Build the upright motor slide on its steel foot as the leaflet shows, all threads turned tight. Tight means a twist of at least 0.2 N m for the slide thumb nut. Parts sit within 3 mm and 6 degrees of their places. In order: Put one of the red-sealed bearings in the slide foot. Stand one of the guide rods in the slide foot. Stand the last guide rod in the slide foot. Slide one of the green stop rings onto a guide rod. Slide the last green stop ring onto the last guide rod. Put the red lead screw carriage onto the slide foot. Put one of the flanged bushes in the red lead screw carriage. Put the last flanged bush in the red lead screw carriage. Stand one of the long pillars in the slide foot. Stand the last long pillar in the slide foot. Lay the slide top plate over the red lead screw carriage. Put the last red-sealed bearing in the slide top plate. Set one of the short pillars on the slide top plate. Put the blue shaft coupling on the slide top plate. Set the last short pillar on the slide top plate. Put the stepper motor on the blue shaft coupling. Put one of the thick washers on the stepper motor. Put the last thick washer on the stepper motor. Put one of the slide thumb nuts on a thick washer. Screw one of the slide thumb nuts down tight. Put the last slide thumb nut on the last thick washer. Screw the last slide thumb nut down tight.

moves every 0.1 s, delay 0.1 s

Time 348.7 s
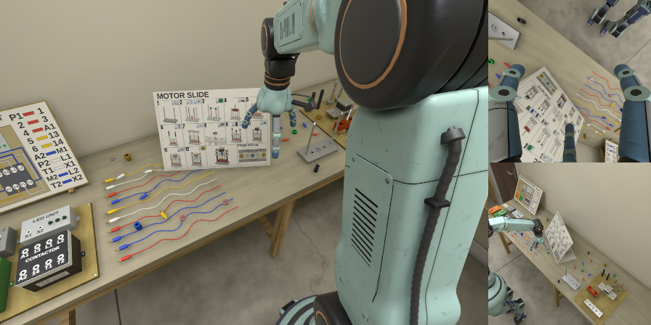C549 R517609371499600501416500445142t500418647i571541647m429541647e532516290

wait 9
Rt500501500i499500500m501500500
R500500500500503500500t500512500i490494500m510494500
R500500500500505500500
Rt500510499i491495499m509495499
R500500500500501500500t500507499i491495499m509495499
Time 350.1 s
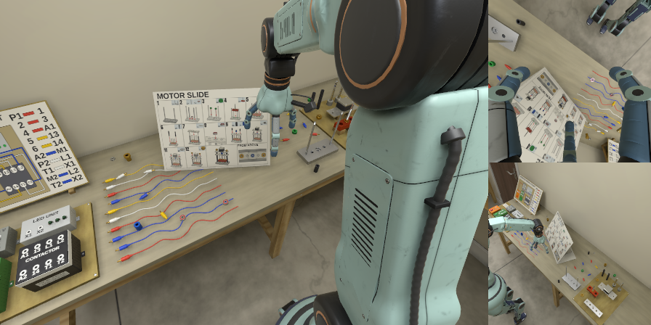C549 R517609371499600501414500448128t500428647i562536647m438536647e532516290

Rt500506500i490495500m510495500
Rt500505500i490494500m510494500
Rt500506500i489494500m511494500
Rt500507500i490494500m510494500 B500499500
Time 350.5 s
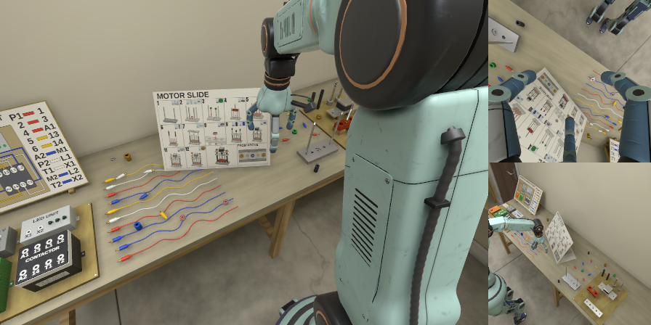C549 R517609371499600501414500449106t500436647i552530647m448530647e532516290

Rt500508500i490494500m510494500 B501497500
Rt500508500i490494496m510494496 B502494499
Rt500509500i490494492m510494492 B503491499
Rt500509500i488493487m512493487 B504489499
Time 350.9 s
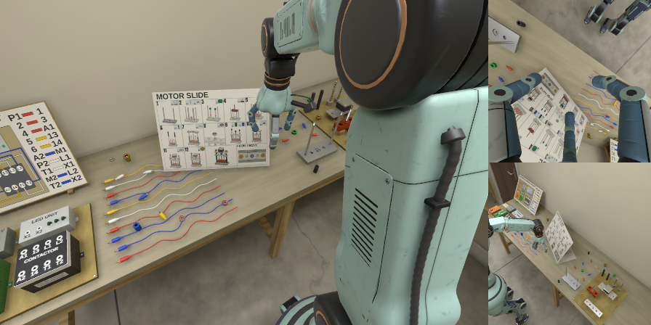C548 R517608371499600501414500449081t500445647i539523646m461523646e532516290

Rt500510498i490494490m510494490 B505486499
Rt500512493i490494494m510494494 B506483498
Rt500512489i495497498m505497498 B507481498
Rt500512489i495497499m505497499 B508479498
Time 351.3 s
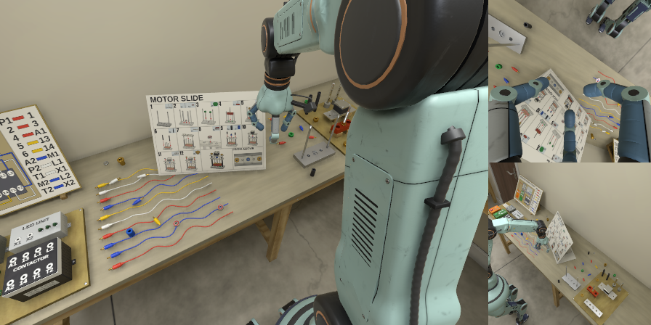C548 R517608371499600501414500449051t500458644i526515633m474515633e532516290

Rt500510493 B508477498
Rt500508497 B509475497
Rt500506499 B510473497
Rt500497502i495497498m505497498 B510470497
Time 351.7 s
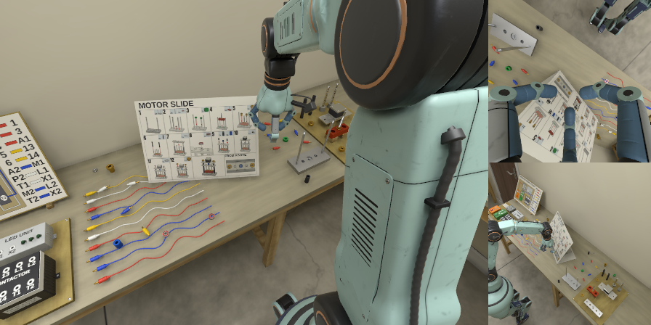C549 R517609371499600501414500449035t500472633i521512633m479512633e532516290

Rt500492502i499500500m501500500 B511468497
Rt500502499i501500500m499500500 B512467497
Rt500506498i502501501m498501501 B512466497
B512465496
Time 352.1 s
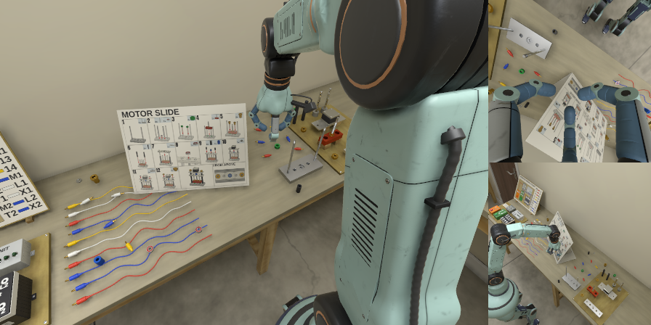C549 R517609371499600501414500449034t500469635i519511632m481511632e531516290

B513463496
B513462496
B514462496
B514461496
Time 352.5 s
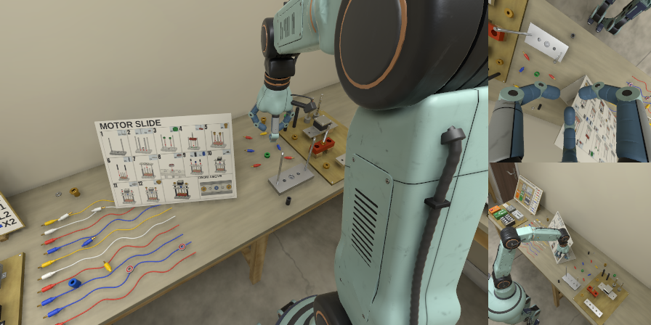C549 R517609371499600501414500449031t500476633i520512633m480512633e532516290

B514460496
B514460496
B514460496
B514461496
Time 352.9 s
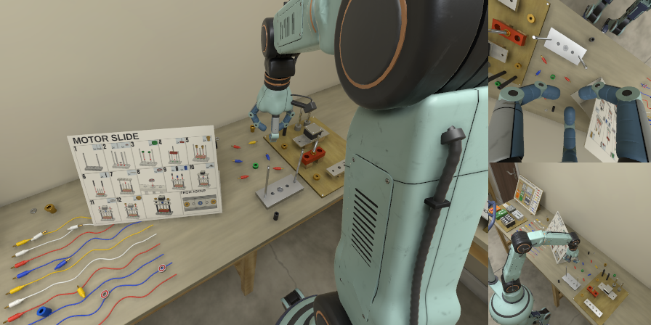C549 R517609371499600501414500449031t500476633i520512633m480512633e532516290

B514461496
B514461496
B513462496
B513463496
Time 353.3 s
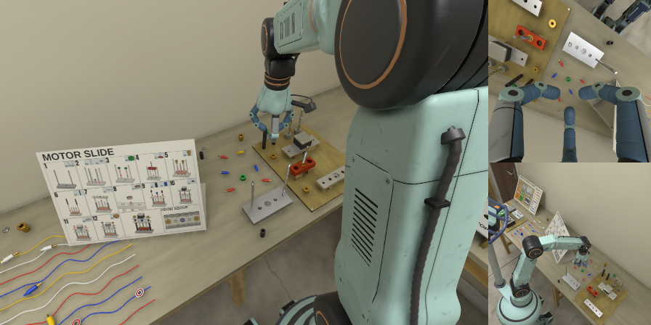C549 R517609371499600501414500449031t500476633i520512633m480512633e532516290

B513464497
B512465497
B512466496
B511468496
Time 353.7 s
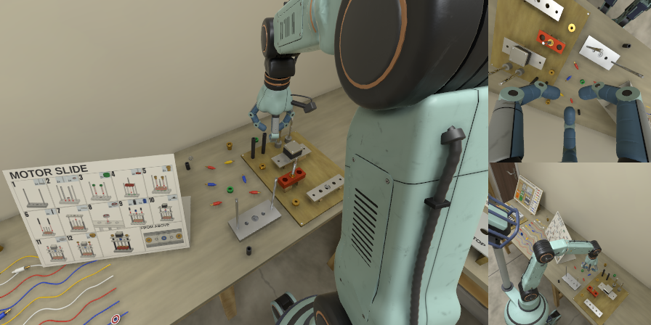C549 R517609371499600501414500449031t500476633i520512633m480512633e532516290

B511470497
B510472498
B509474498
B509476497
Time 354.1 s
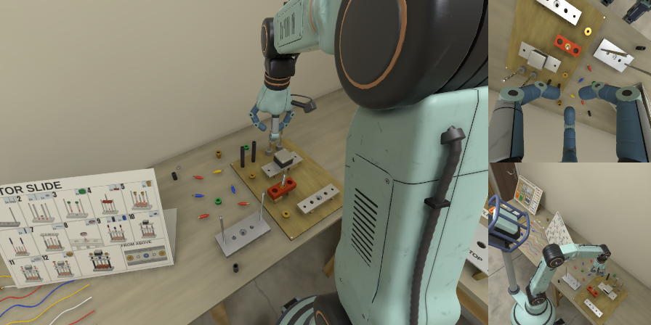C549 R517609371499600501414500449031t500476633i520512633m480512633e532516290

B508478497
B507480498
B506482499
B505485499
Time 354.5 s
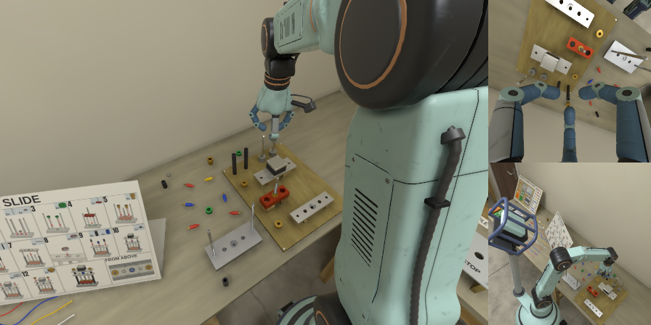C549 R517609371499600501414500449031t500476633i520512633m480512633e532516290

B504487498
B504490499
B503493499
B502496500
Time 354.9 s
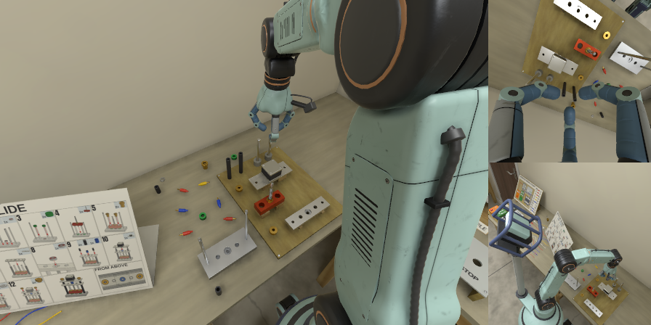C549 R517609371499600501414500449031t500476633i520512633m480512633e531516290

hold
hold
R494493494500501500500
R487488486
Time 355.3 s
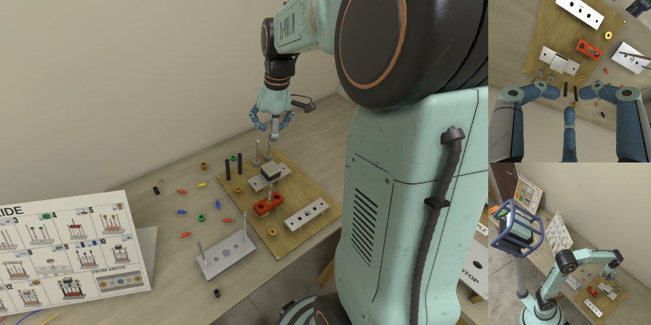C549 R517609371499600501414500449031t500476633i520512633m480512633e532516290

R477497476500502500500
R468509467500504500500
R465515463500504500500
R464516462500504500500
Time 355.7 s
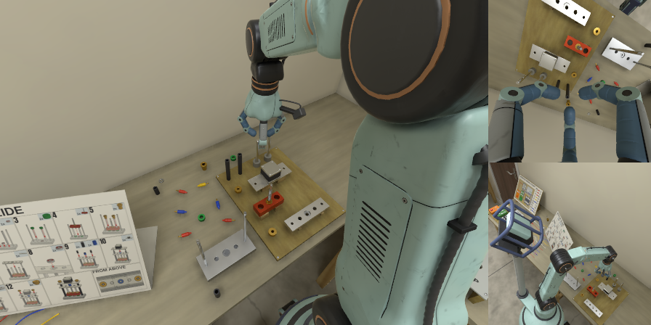C549 R507608361500600501412500452031t500476633i520512633m480512633e531514283

R464516462499504500500
R464516462499504500500
R465516463500504501500
R465516463500504501500
